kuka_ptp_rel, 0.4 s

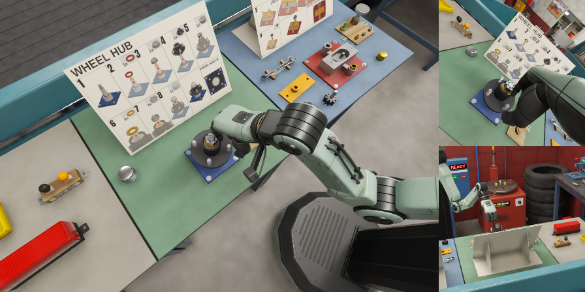R joints -13 22 114 -17 -102 19, 646 87 142, 0 0 -100, 97 -25 0, 28, tips 19 24 149, 19 89 150, 8 53 89, -14 48 80. Torso joints 649. Camera 555 319 709, 18 -35 -92, -87 -49 1

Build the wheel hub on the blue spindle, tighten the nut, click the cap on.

PTP_REL {A1 -2.58, A2 1.76, A3 -3.03, A4 -1.33, A5 0.67, A6 2.21}
GRIP(26.3)
SET_index({index_x 0.3, index_y 0.6, index_z -0.1})
